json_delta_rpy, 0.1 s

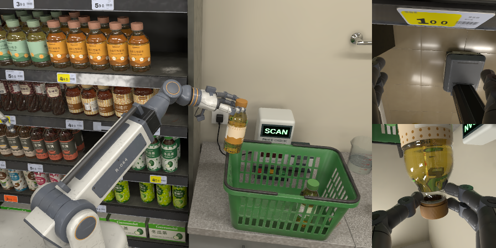R 495 -592 435, 31 -90 -30, 95 32 0, 29, tips 0 -23 145, 12 22 146, -12 24 146. L 532 414 239, 0 0 -100, 0 -100 0, 126, tips 0 75 145, 12 -74 147, -12 -74 147. Camera -427 -553 915, 85 13 -52, 15 -99 -1

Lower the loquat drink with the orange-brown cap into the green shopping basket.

{"right": {"grip": 0.11}}
